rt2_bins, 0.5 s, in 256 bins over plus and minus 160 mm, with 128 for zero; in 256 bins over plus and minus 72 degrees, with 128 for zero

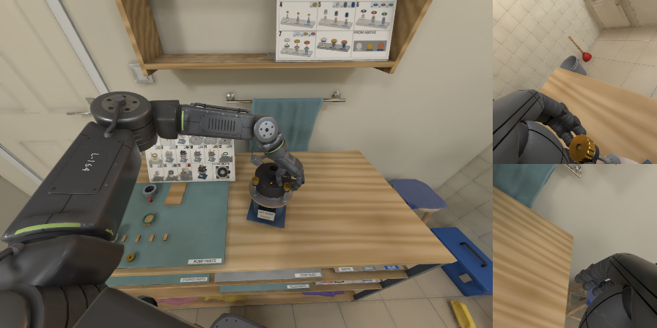R 419 -385 383, 0 0 -100, 100 0 0, 81, tips 13 -10 103, 18 89 104, 3 90 105, -11 90 102, -24 88 86. L 492 8 223, 0 1 -100, 0 100 1, 25, tips 13 -20 104, 20 -58 105, 5 -57 105, -9 -34 53, -19 -33 48. Base. Head 18 42. Camera 133 25 616, 71 23 -67, 31 -95 0

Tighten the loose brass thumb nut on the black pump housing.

0 128 128 128 128 128 128 0 128 128 128 128 128 128 128 128 128 128 128 128 128 128 128 128 128 128 128 127 151 178 128 128 128 128 128 128 128 127 128 128 128 129 129 128 129 128 128 128 128 128
